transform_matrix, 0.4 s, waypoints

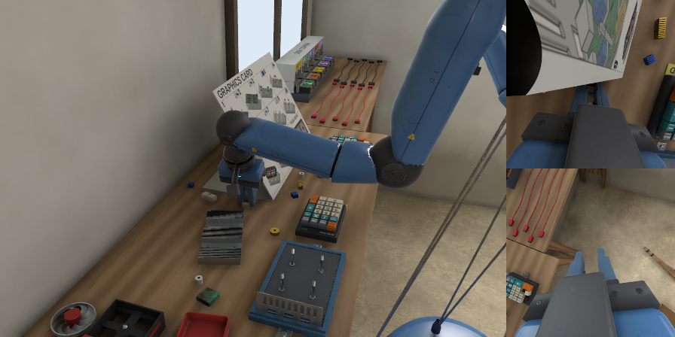R 411 -398 191, 50 -27 -82, -48 -88 0, 28. L 457 353 18, 18 -29 -94, -85 -52 0, 17. Base. Camera -238 895 564, 69 -56 -47, -63 -78 0
right matrix: 0.725 -0.477 0.497 0.411 -0.393 -0.879 -0.271 -0.398 0.566 0.001 -0.825 0.191; gripper: 0.028
left matrix: 0.494 -0.851 0.178 0.457 -0.801 -0.525 -0.287 0.353 0.338 -0.001 -0.941 0.018; gripper: 0.017
base: 0.000 0.000 0.000

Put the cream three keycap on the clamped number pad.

left matrix: 0.493 -0.851 0.179 0.455 -0.802 -0.525 -0.286 0.356 0.338 -0.003 -0.941 0.042; gripper: 0.013
